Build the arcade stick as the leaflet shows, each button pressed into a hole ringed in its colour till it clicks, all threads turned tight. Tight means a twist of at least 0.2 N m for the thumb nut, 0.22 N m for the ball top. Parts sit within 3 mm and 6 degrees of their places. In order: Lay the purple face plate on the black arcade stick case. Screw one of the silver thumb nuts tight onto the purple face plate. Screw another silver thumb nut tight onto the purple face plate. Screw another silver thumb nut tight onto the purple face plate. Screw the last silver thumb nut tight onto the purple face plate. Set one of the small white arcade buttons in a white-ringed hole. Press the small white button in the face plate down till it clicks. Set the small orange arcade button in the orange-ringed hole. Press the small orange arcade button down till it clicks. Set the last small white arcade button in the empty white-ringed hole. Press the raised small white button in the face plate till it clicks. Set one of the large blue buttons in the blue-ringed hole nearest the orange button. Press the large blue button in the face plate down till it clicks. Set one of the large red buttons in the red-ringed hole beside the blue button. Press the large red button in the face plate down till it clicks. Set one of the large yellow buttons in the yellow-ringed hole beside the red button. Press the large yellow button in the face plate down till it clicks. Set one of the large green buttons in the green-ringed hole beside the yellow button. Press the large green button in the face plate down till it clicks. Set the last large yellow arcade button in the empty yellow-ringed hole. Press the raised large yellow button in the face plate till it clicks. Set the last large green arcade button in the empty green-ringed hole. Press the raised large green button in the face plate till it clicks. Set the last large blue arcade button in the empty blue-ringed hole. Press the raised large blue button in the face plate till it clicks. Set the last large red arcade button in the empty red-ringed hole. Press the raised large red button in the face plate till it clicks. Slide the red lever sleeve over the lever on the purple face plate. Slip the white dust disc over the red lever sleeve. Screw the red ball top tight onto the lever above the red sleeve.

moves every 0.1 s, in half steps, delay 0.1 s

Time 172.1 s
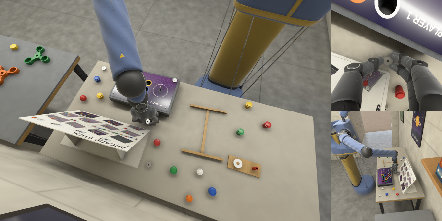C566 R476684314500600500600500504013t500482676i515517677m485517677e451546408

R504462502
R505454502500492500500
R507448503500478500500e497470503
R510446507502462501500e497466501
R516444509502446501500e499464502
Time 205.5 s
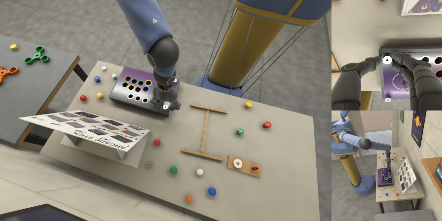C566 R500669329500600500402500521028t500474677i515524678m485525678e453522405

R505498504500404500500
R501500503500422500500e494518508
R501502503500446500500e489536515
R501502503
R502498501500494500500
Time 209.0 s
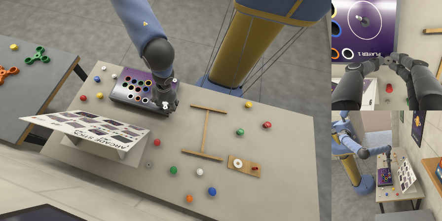C566 R499670329500600500586500449012t500482677i515518678m485516678e448547416

R505496504500598500500
R505496502499596502500
R505496502499598502500e501516503
R506496501500598500500
R506496501500598500500
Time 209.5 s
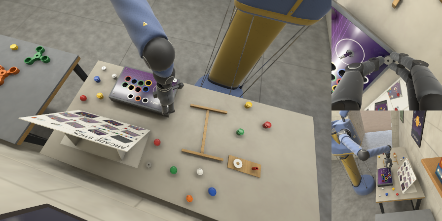C566 R500670329500600499514500401012t500482677i515518678m485516678e448551418

R506496501500598500500e499512502
R507496499500596500500
R507496499500586500500e502498496
R505496498500570500500e501480494
R504496500500544500500
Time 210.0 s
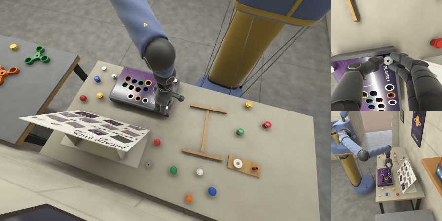C566 R500670329500600500439500421012t500482677i515518677m485516678e448550417

R504496500500518500500
hold
hold
R503494499499494502500t500507497i500496499m500493497
R503492499499488502500t500503499i500498500m500497499
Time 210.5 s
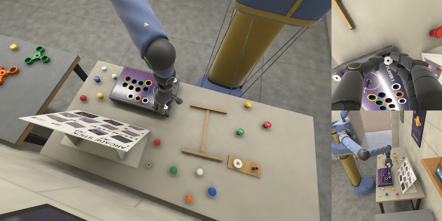C566 R500670329500600500433500425012t500482677i515518677m485516678e448550416

R503492499500470500500t500499500i500501500m500501500
R500490500500450500500t500499500i500502500m500502500
R500490500500426500500t500498500i500503500m500503500e500488500
R501494503500410500500t500497500i500504500m500504500e500484500
R500496500500402500500t500494499i500505500m500507500
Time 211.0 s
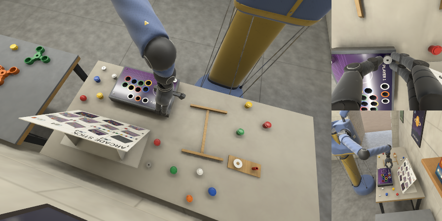C566 R500669329500600500478500402019t500478677i515521678m485520678e448547416

R499498502500402500500i500503500e498488499
R499498502500404500500t500497500m500503500
R502496501501404498500
R501494498501404498500
R500496500500402500500e502482495
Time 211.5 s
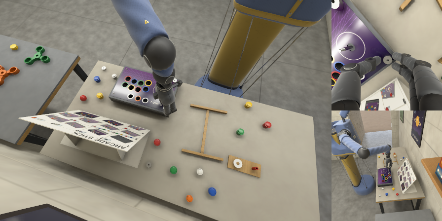C566 R499669329500600500562500421028t500474677i515524678m485525678e448545416

R500496500500400500500
R503496499500400500500e502480490
R504502500500400500500
R503496499500400500500e501484494
R500494500500398500500
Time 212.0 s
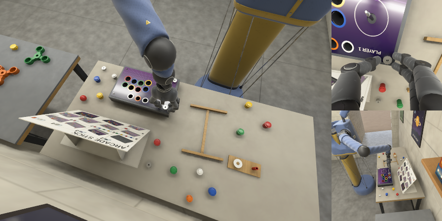C566 R499669329500600500600500491028t500474677i515524678m485525678e448540414

R503496499500398500500
R504498500500400500500e504486491
R504496500500400500500
R503496499500400500500e503482493
R504496500500400500500
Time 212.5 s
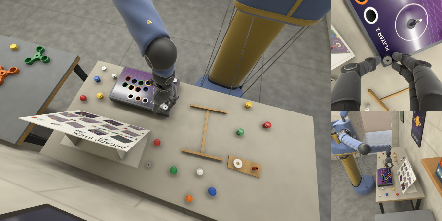C566 R499669328500600500560500580028t500474677i515524678m485525678e450534411

R504498500500400500500e504480491
R504496500500400500500
R504496502500400500500
R505498504501398498500e506484492
R504496502501400498500
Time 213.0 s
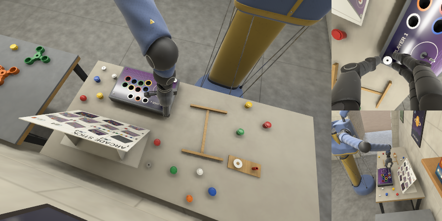C566 R500670328500600500472500596028t500474677i515524678m485525678e451529408

R504496500500400500500
R505496502500400500500e503480493
R505498504500398500500
R503496503500398500500e506478492
R502498505501400498500
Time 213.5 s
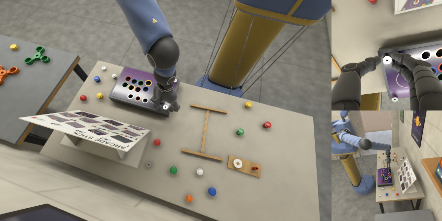C566 R500670329499600500407500536028t500474677i515524678m485525678e453523405

R503496503501402498500
R503500503500416500500e500506500
R504504502500434500500e491532511
R503504503500462500500
R501500503500486500500
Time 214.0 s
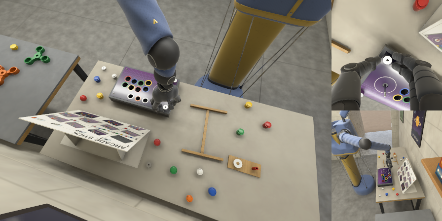C566 R500670329500600500404500471028t500474677i515524678m485525678e452525406

hold
hold
R504496500500502500500t500504500i500497500m500496500
R504496500500504500500t500511500i500490500m500494500
R504498500500508500500t500506500i500495500
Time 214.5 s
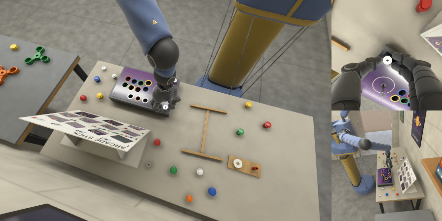C566 R500670329500600500404500471020t500478677i515521678m485521678e452525406

R504498502500512500500t500506500i500495500m500494500
R502498501500532500500t500502499i500499500m500499500
R503498499499556502500t500505498i500496499m500498499
R503498499499580502500t500508497i500494498m500496498
R503496499499592502500t500510496i500493497m500494497
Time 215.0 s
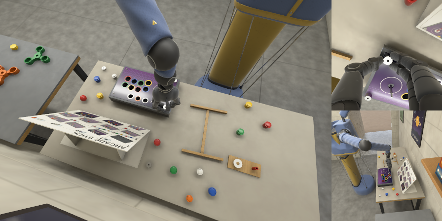C566 R501670329500600500400500509013t500481677i515517678m485518678e452528407

R501496498500598500500
R501496498500600500500t500510496m500495498e493520510
R501496498499600502500
R500496500499600502500
R500496500499600502500
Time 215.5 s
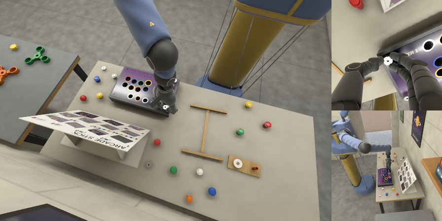C566 R500671328500600500445500584012t500482676i515517678m485517677e450534410

R498496499500600500500e496518509
R500496500500600500500
R499496502499600502500
R499496502499598502500
R499496502500600500500e496516509
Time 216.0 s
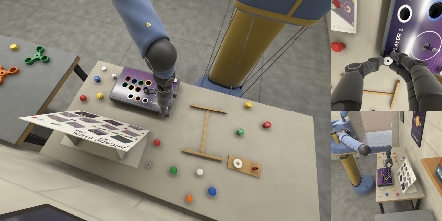C566 R500671328500600499532501595012t500482676i515517678m485517677e449539412

R499496502500602500500
R501496503502600501500
R500496504502600501500
R502494505499600502500e498514505
R503496503499594502500t500508497i500492497
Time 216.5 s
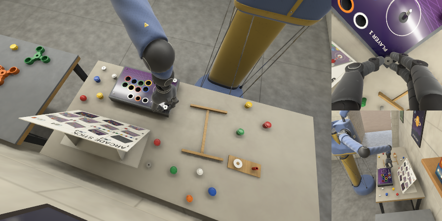C566 R499671328500600500595500532012t500483676i515518678m485517677e448543414

R503496503500580500500
R503496503500558500500
R504496502500530500500i500493498m500495499
R504496502500510500500t500506498i500494498m500496499
Rt500507498i500493498
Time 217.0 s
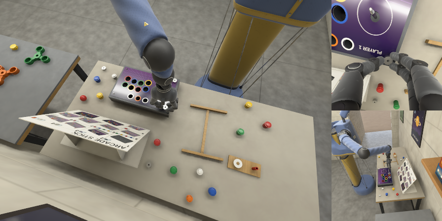C566 R499671329500600499599500489012t500482676i515517678m485517678e448546416

Rt500508497m500495498
R504496502500502500500t500512495i500490496m500492497
R504496502500506500500t500520491i500484493m500486494
R504496502500516500500t500523489i500482492m500484493
R504496502500532500500t500523489i500481492m500484494
R504496502500544500500t500523489m500484494
